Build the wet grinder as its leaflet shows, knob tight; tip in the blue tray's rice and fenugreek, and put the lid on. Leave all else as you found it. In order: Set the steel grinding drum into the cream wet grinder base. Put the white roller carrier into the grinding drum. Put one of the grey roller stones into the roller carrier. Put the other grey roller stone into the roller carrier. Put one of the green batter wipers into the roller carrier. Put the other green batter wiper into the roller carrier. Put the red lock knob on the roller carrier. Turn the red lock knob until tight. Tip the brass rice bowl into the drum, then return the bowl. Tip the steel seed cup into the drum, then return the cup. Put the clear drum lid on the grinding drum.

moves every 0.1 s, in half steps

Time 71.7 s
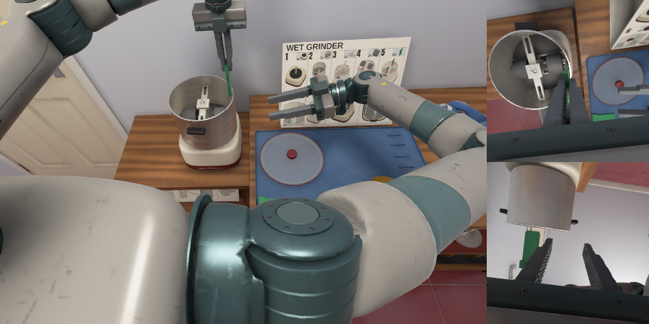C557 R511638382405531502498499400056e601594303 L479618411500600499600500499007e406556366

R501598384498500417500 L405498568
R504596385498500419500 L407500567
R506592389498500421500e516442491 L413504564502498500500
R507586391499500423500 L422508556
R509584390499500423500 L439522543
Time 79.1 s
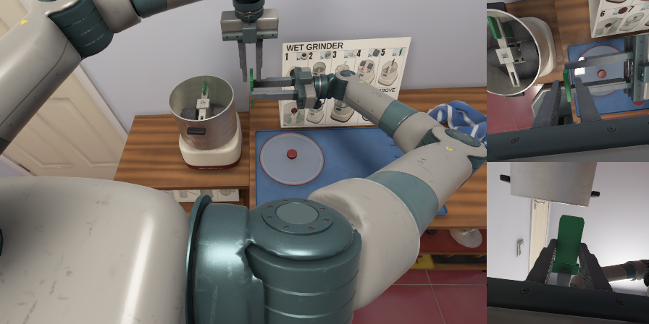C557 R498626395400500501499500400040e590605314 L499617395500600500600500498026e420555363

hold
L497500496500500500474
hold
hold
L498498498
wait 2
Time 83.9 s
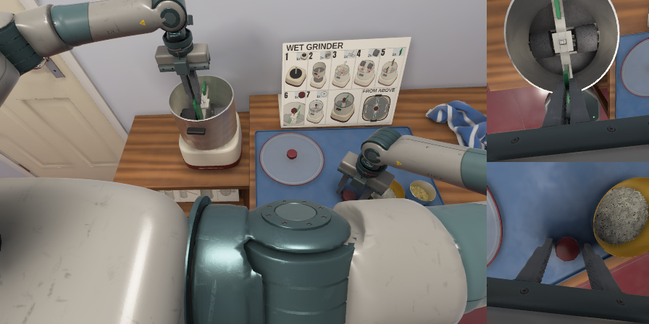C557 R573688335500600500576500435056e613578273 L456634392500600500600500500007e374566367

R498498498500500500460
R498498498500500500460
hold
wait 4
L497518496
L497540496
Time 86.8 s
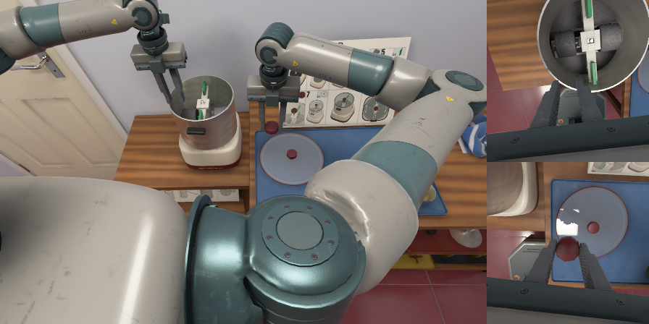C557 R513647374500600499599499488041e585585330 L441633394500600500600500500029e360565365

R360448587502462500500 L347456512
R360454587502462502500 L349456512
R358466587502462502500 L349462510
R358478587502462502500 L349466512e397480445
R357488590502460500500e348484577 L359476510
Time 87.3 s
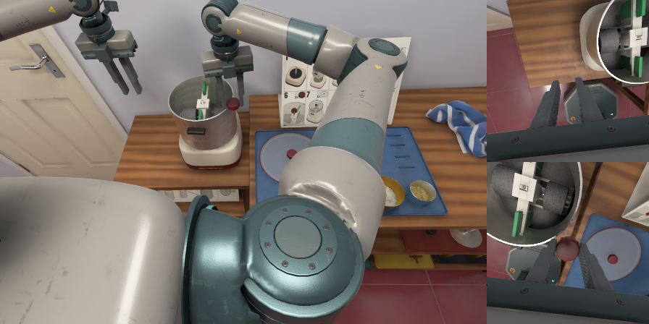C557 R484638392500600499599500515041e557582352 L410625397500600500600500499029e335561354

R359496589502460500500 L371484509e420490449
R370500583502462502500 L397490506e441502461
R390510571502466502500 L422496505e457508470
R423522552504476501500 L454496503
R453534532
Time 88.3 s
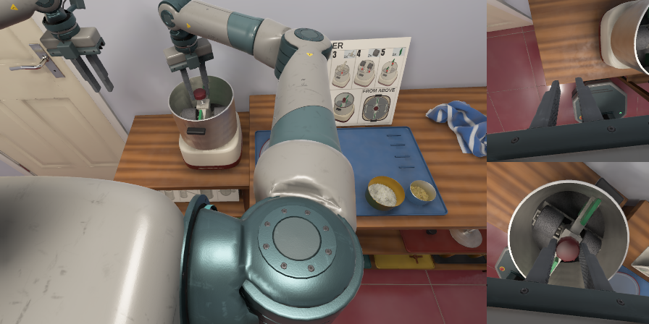C557 R455643411500600500591500541041e526581363 L388623399500600500600500499029e322560345

hold
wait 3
R505498497 L506498499
R505498497 L508498498
hold
hold
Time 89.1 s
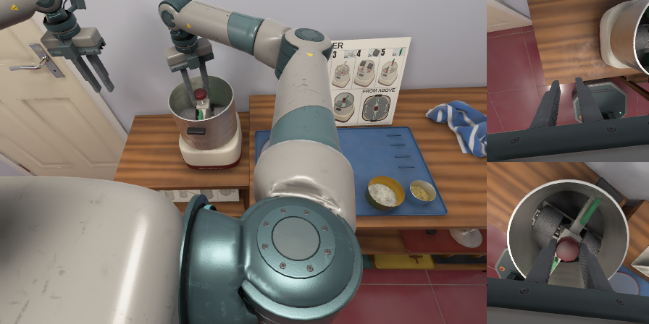C557 R456643411500600500591500541041e526581363 L388623399500600500600500498029e322560345

R504498497
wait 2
R502506500
R502516502498500500500
R502524500
R502526500
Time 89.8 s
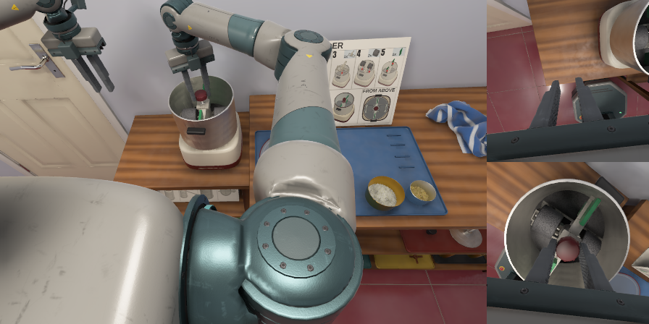C557 R456646411500600499591500541041e526582363 L388623399500600500600500498029e322560346

R502526498
R502522498 L502496498
R502514498
hold
R502506500
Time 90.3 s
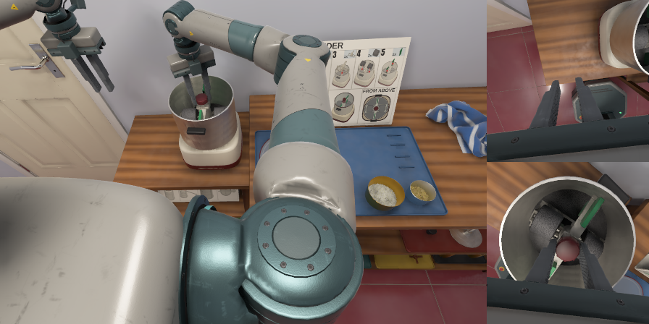C557 R456649411500600499591500541041e525584363 L388622399500600500600500498029e322560346

hold
hold
R502506500502544500500
R502506500502588500500
R502506500502624500500
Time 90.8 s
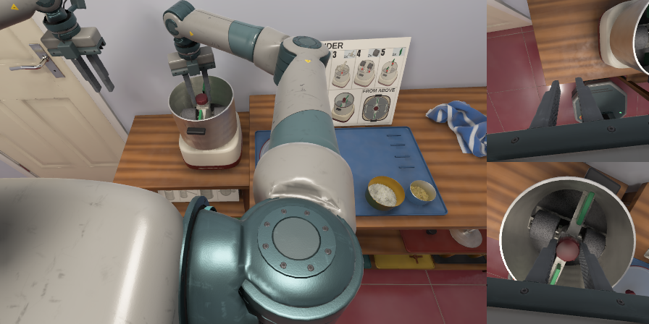C557 R456649411500600499597500524041e525585363 L388623399500600500600500498029e322560346

R502506500502636500500
R502506500502640498500
R502506500502642498500e489526496
R502506500502642498500
R500506500500642498500
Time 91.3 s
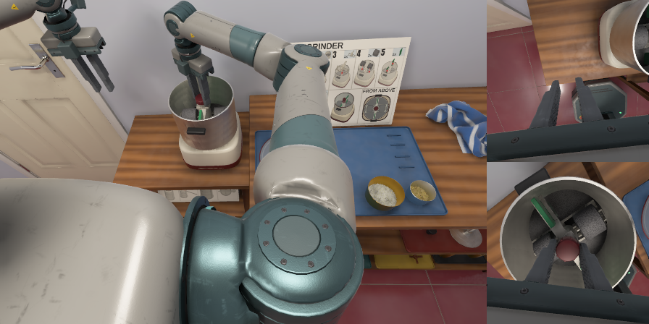C557 R456649411499600500574500433041e526589362 L388622399500600500600500498029e322560346

R500506500500642498500
R500506500500642498500
R500506500500642498500
R500506500500642500500e483530495
R498506500500642500500
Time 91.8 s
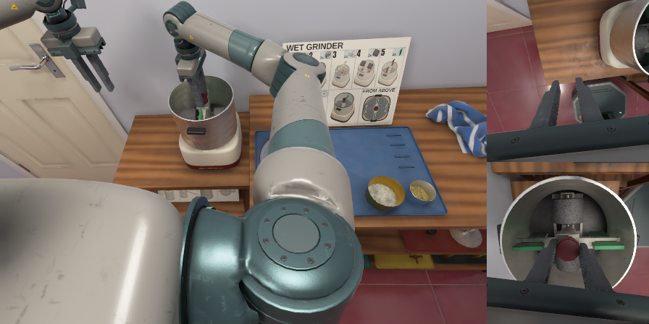C557 R456649411500600500474500404041e524593361 L388622399500600500600500498029e322560346

R498506502500642500500
R498504502500640500500
R498504502500640500500
R500504502500642500500e480534492
R501504504502642500500
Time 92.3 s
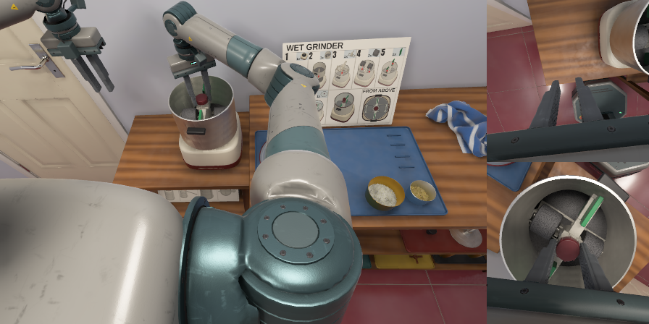C557 R456649410500600499405500469041e522598360 L388622399500600500600500498029e322560346

R501504504502642500500
R501504504502642500500
R501504504502642500500
R501504504502642500500e473536489
R503504504502642498500
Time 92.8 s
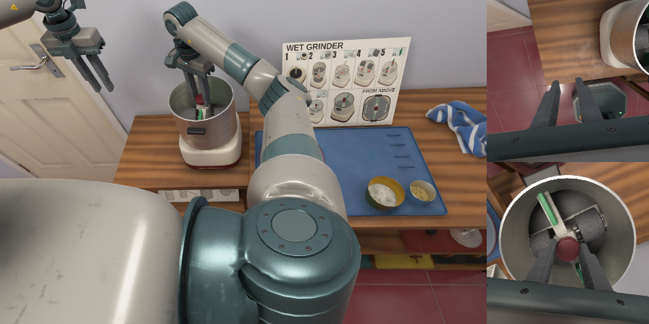C557 R456649410499600499417500555041e518605357 L388622399500600500600500498029e322560346

R503504504502642498500
R503504504500642498500
R503504504500638498500
R504504501500620498500e478516494
R504504501500594498500e494500499
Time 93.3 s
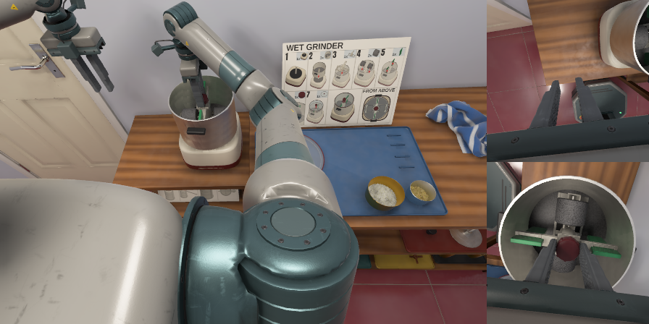C557 R456649411500600500498500600041e513612355 L388622399500600500600500498029e322560346

R504504501500560498500
hold
hold
R504504501500504500500
hold
hold
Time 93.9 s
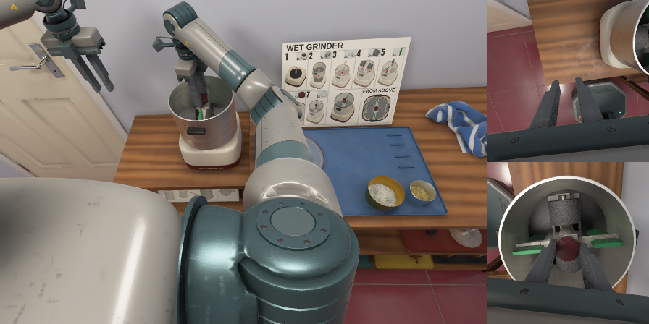C557 R456649411500600500524500597041e513611355 L388623399500600500600500498029e322560346

R504504501500500500512
hold
hold
hold
R499496496500476500500e515472511
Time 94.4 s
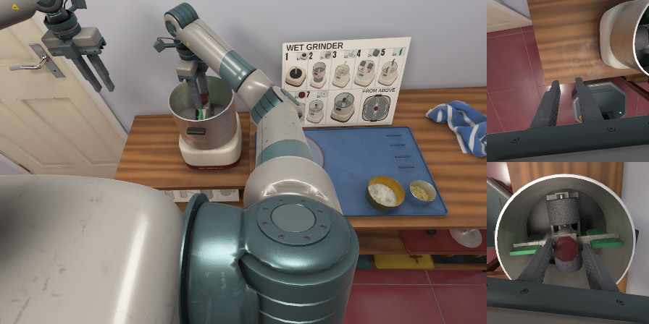C557 R456650411500600500524500597053e513611355 L388623399500600500600500498029e322560346

R499496496500432500500e542432526
R502496498500392500500e560394537
R506498499500368500500
R507498496498360502500
R503498495498358502500
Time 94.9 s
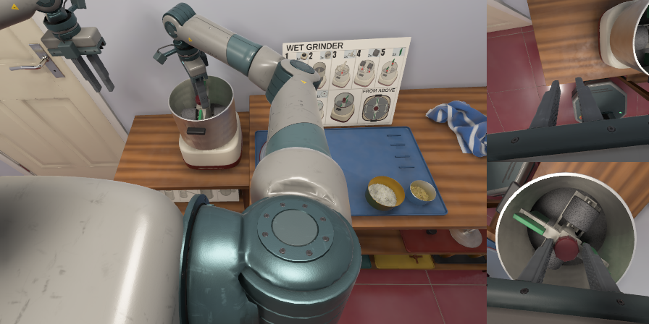C557 R456650411501600500448501585053e522597360 L388623399500600500600500498029e322560346

R501496496498358502500
R502496498500356502500
R504498497500356502500
R504498497500356502500
R502498498500356502500
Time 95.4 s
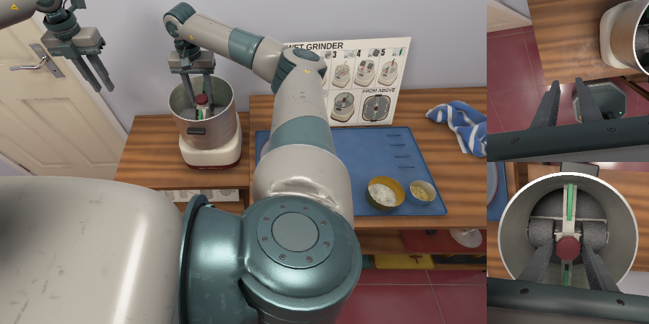C557 R456650411500600500400500500053e525591361 L388623399500600500600500498029e322560345

R502498498500356500500
R502498498500356500500
R502498498500356500500
R502498498500358500500
R502496500498358502500
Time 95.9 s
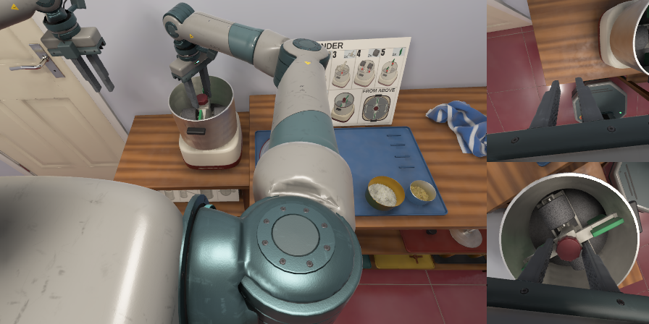C557 R456650411501600500448500415053e526586362 L388623399500600500600500498029e322560345

R502498498498356502500
R504498497498356502500
R504498497500356500500
R502496498500356502500
R502498498500356500500
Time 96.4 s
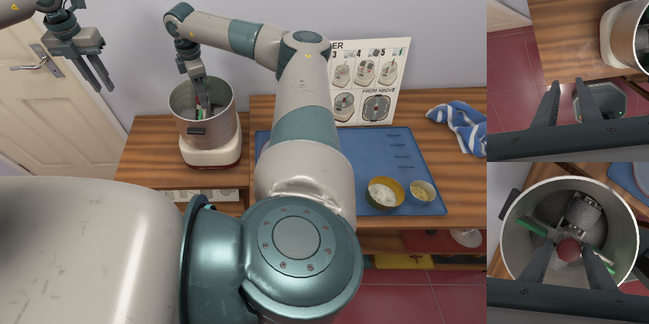C557 R456650411500600500537499407053e526582363 L388623399500600500600500498029e322560345

R502498498500356502500
R502498498500370502500
R502498498500392500500
R502498498500424500500
R502498498500456500500
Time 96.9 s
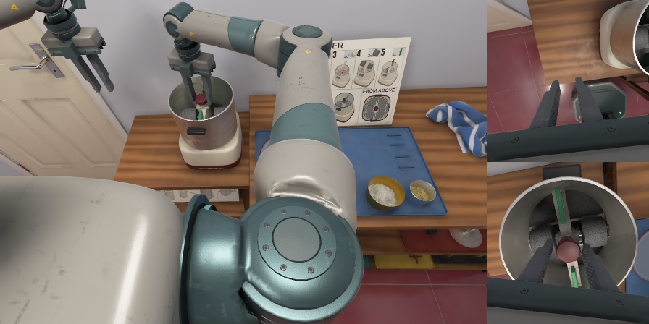C557 R456650411500600500595500468053e526580363 L388623399500600500600500498029e322560345

hold
hold
hold
hold
R502500498500500500460
R502500498500500500460
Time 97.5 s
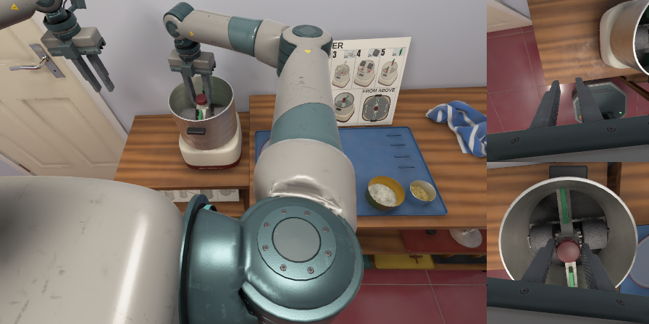C557 R456650411500600499597500476047e526580363 L388623399500600500600500498029e322560346

R500498498500500500460
hold
R502498498500524500500
R502498498500566500500
R502498498500604500500
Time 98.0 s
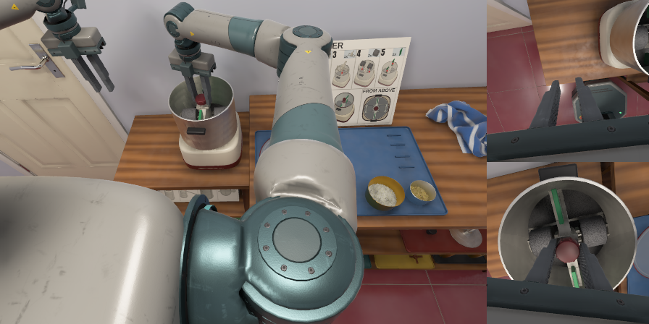C557 R456650411500600499590499457041e526580363 L388623399500600500600500498029e322560346

R500498498502626500500
R500498498502636500500
R500498498500638500500e493522497
R498498498500638500500
R498498500500638500500
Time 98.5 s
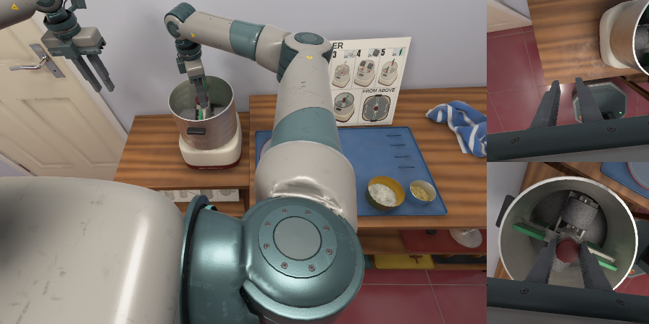C557 R456650411500600499518499402041e527583363 L388622399500600500600500498029e322560346

R498498500500638500500
R498498500500640500500
R498498502500640500500
R498498502500638500500
R498498502500638500500
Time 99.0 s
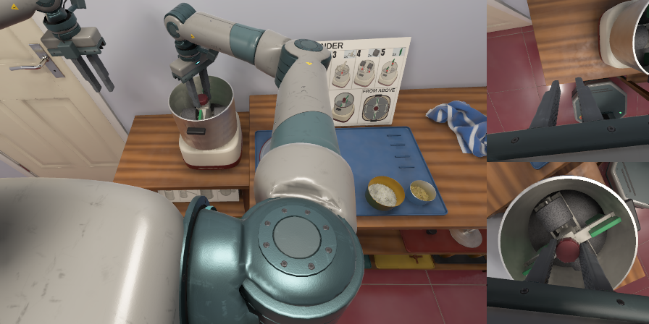C557 R456650410500600499428499430041e526586362 L388622399500600500600500498029e322560346

R499498504500638500500
R499498504502640500500
R499498504502640500500
R501498506502640498500e485524497
R501498506502638498500
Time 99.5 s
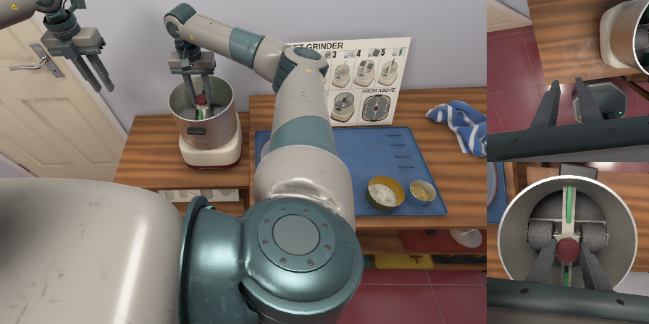C557 R456650410499600499402500521041e525590361 L388623399500600500600500498029e322560346

R501498506502638498500
R503498505502638498500
R503498505500640498500
R503498504500640498500
R505498503499640496500
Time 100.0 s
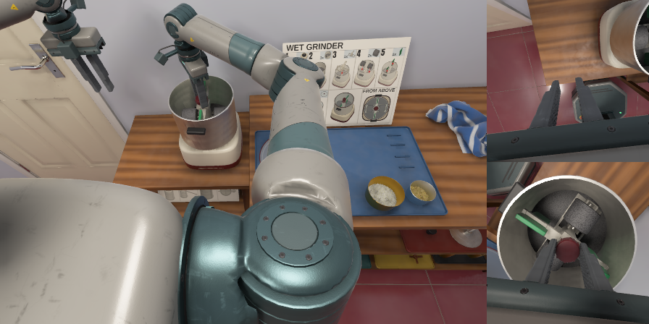C557 R455650410499600500454500589041e524595360 L388623399500600500600500498029e322560346

R505498503499638496500
R505498503498626498500
R504498501498606498500
R504498501498576500500
hold
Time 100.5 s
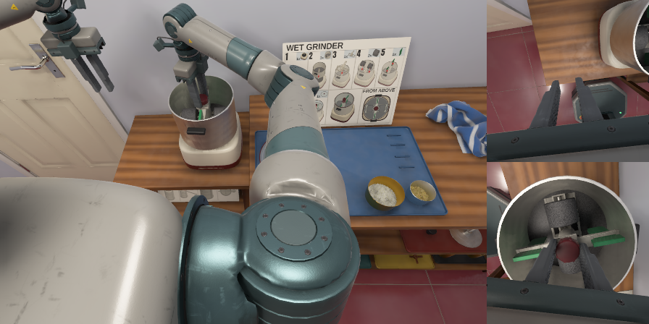C557 R455651411500600500537500593041e522599359 L388623399500600500600500498029e322560346

R504498501498520500500
hold
hold
hold
R504498499498500500512
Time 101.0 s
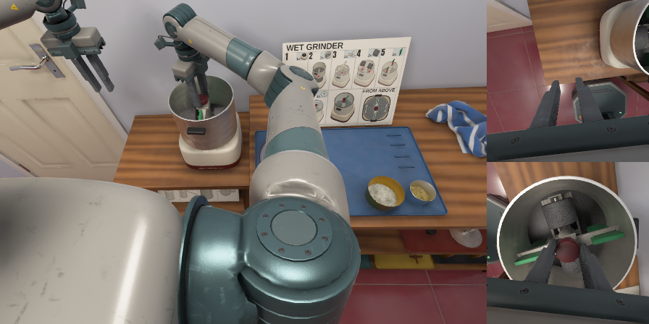C557 R455651411500600500542500591043e521600359 L388623399500600500600500498029e322560346

hold
hold
hold
R501496496500492500500
R502496498500454500500
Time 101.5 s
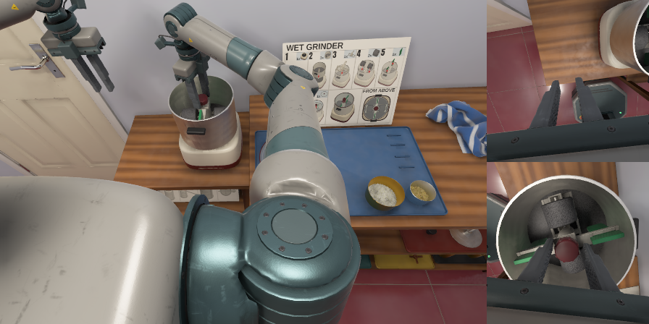C557 R456650411500600499539501592053e521600359 L388623399500600500600500498029e322560346

R504498497500410500500
R504498499500376500500
R502496498500362502500
R502496498500358502500
R502498498500358502500
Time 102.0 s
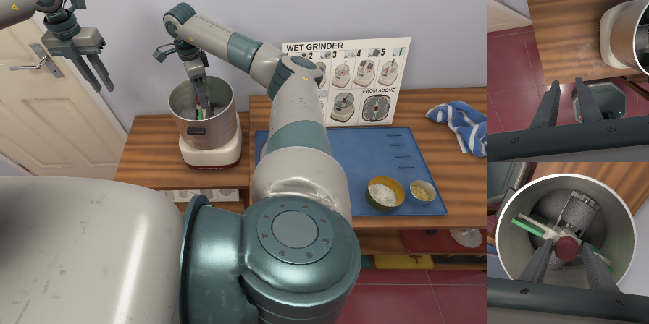C557 R456650411500600499464501593053e523595361 L388623399500600500600500498029e322560346

R504498497500358502500
R504498497500356502500
R504496497500356502500e503484504
R502498498500356502500
R500498498500356502500
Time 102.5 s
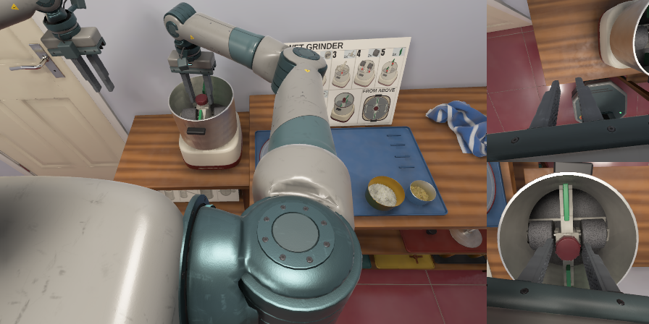C557 R456650411500600499402500518053e525590361 L388623399500600500600500498029e322560345

R502498498500356500500
R502498498500356500500
R502498498500356502500
R502498498500358502500
R502496498500358502500
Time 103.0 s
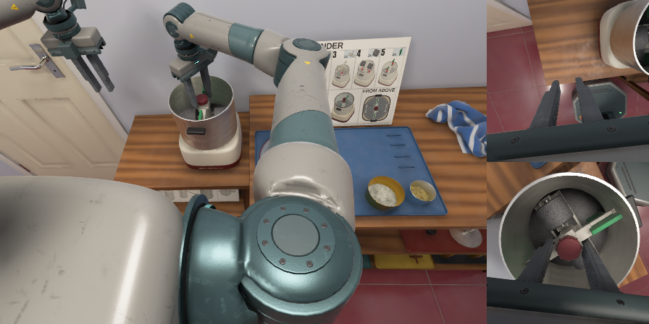C557 R456650411500600500442500419053e526586362 L388623399500600500600500498029e322560345

R502498498500356502500
R504498497500356500500
R504498497500356500500
R502496498500356500500
R502498498500356500500
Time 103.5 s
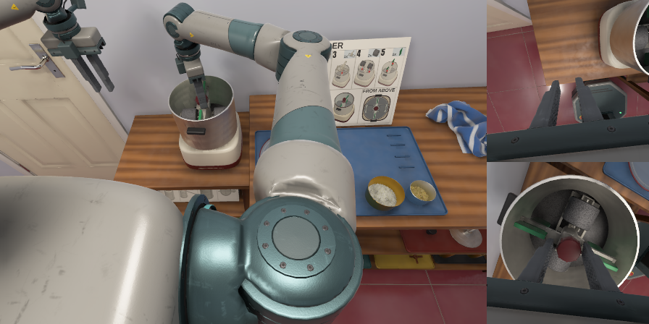C557 R456650411500600500539500408053e526582363 L388623399500600500600500498029e322560345

R502498498498360502500
R502498498500380502500
R504498497500406500500
R504498497500442500500
R502500498500470500500
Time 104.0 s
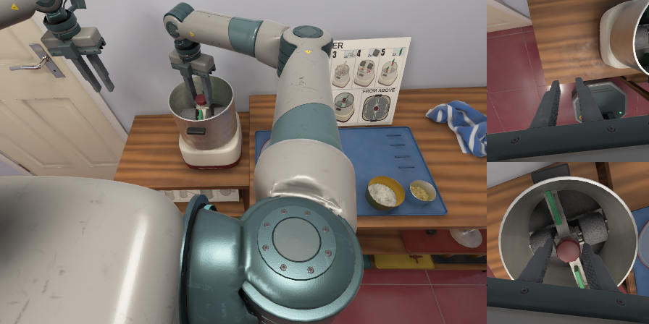C557 R456650411500600500589500455053e527580363 L388623399500600500600500498029e322560345

R502500498
hold
hold
R502498498500500500460
R502498498500500500460
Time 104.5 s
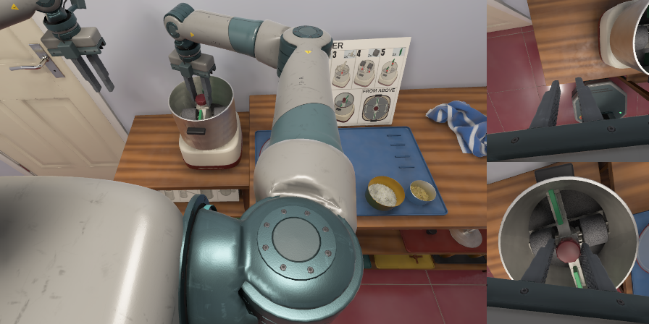C557 R456651411500600499591499459041e526580363 L388623399500600500600500498029e322560345

R502498498500500500460
R500498498500500502490
R500498498500508500490
R500498498500546500490
R500498498500588500500
R500498498500620500500
